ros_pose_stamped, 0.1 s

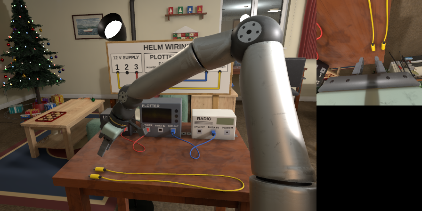R 490 -310 78, 50 -4 -87, 7 100 -1, 33. Base. Camera 202 273 425, 15 -94 -30, -99 -15 -3
pose: {position: {x: 0.4900, y: -0.3104, z: 0.0783}, orientation: {x: 0.032, y: 0.965, z: -0.012, w: 0.259}}
gripper: {position: 0.0325}
base: {forward: 0.0000, left: 0.0000, turn_left: 0.000}

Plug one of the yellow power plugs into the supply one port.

pose: {position: {x: 0.4964, y: -0.2973, z: 0.0663}, orientation: {x: -0.002, y: 0.966, z: -0.003, w: 0.259}}
